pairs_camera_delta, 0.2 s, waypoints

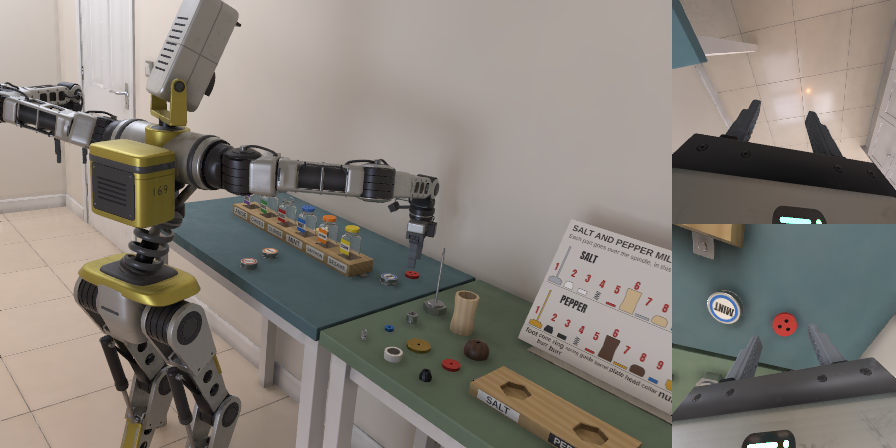R 219 98 1653, -9 94 31, 34 -27 90, 65. L -840 -206 1890, -10 94 32, -95 1 -31, 63. Base. Camera 644, 10 -94 -32

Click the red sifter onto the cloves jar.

R: position x=-2 y=+13 z=+5 rotation rx=+0.3 ry=+0.5 rz=+0.2 | L: position x=+0 y=+0 z=+0 rotation rx=-0.1 ry=+0.5 rz=+0.1 | base forward=+0 left=+0 turn_left=+0.0
